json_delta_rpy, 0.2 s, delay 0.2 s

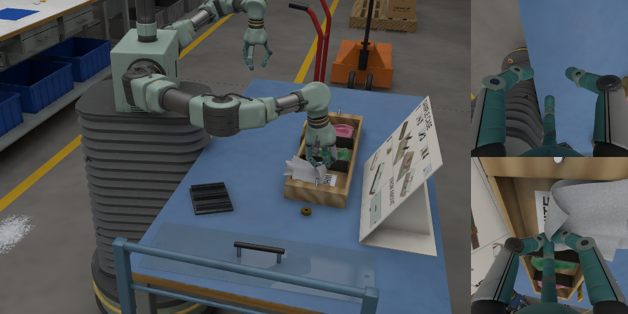R 607 -295 74, 22 13 -97, -73 68 -7, 0, tips 0 -8 146, 10 5 146, -5 1 147. L 377 318 170, 0 0 -100, 97 24 0, 55, tips 0 36 146, 31 -17 147, -31 -17 146. Base. Camera 405 -1612 831, -4 87 -49, 100 6 1

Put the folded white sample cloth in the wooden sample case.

{"right": {"position": {"x": 8.5, "y": -1.3, "z": -12.2}, "grip": 0.04}}
